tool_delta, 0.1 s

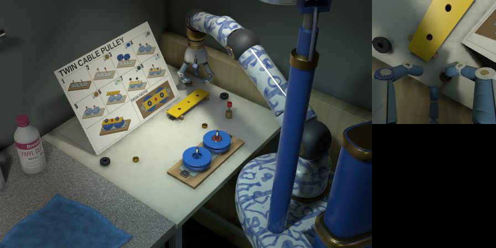R 38 1092 1614, 1 100 -1, -83 1 55, 47, tips 0 -32 133, 27 16 132, -27 15 133. Base. Camera 1130, 0 63 78, 100 0 0

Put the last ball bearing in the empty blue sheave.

R498531516499500499501t500500500i500500500m500500500
